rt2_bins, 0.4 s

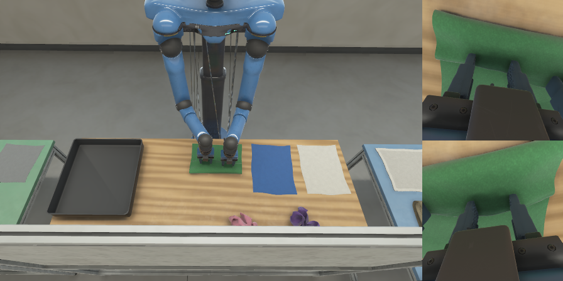R 448 -42 39, 1 0 -100, -1 -100 0, 49. L 464 92 40, 0 1 -100, -1 -100 -1, 50. Base. Camera 1092 -19 1278, -54 1 -84, 0 100 1

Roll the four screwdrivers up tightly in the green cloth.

0 119 128 128 128 128 128 121 118 128 128 128 128 128 119 128 128 128
